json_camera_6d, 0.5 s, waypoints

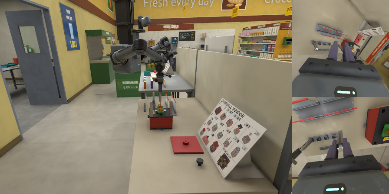R 130 -61 1485, 3 95 32, 0 32 -95, 19. L 267 -343 1678, 17 95 -26, 20 -29 -93, 20. Base. Camera 631, -3 -95 -32
{"right": {"position": [0.130, -0.061, 1.485], "rotation": [1.000, -0.025, -0.004, 0.004, 0.322, -0.947], "gripper": 0.019}, "left": {"position": [0.267, -0.343, 1.678], "rotation": [0.965, -0.109, 0.239, 0.199, -0.294, -0.935], "gripper": 0.020}, "base": [0.000, 0.000, 0.000]}

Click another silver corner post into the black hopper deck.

{"right": {"position": [0.169, -0.048, 1.347], "rotation": [1.000, -0.026, -0.005, 0.003, 0.318, -0.948], "gripper": 0.000}, "left": {"position": [0.267, -0.343, 1.678], "rotation": [0.965, -0.109, 0.239, 0.199, -0.293, -0.935], "gripper": 0.020}, "base": [0.000, 0.000, 0.000]}
